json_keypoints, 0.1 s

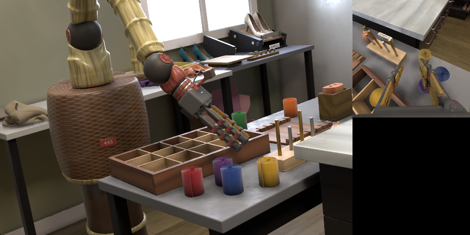R 778 276 109, 38 58 -72, 84 -55 -1, 48. Camera 2051 -202 498, -95 24 -23, 27 95 -14
{"arm": {"points": [732.3, 206.3, 195.3, 749.5, 295.2, 109.5, 806.3, 257.8, 109.1]}}

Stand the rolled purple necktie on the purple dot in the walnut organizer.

{"arm": {"points": [736.5, 172.8, 207.3, 748.6, 265.4, 121.2, 817.6, 218.5, 120.9]}}
